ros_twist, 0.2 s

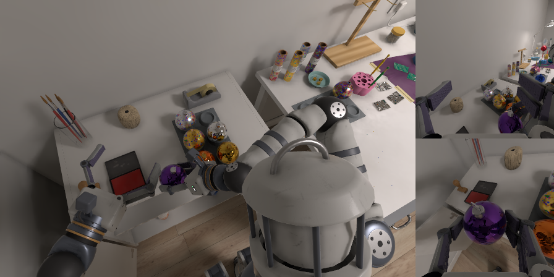R 379 107 478, 49 54 -68, 46 -82 -33, 78. L 400 182 661, 72 -69 -7, -70 -71 -10, 120. Camera 151 129 1123, 42 -23 -88, -43 -90 3

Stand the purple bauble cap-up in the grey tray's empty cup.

right_twist: {linear: {x: 0.149, y: -0.115, z: 0.148}, angular: {x: -0.21, y: -0.25, z: 0.04}}
right_gripper: {position: 0.077}
left_twist: {linear: {x: 0.000, y: 0.000, z: 0.000}, angular: {x: 0.00, y: 0.00, z: 0.00}}
left_gripper: {position: 0.120}
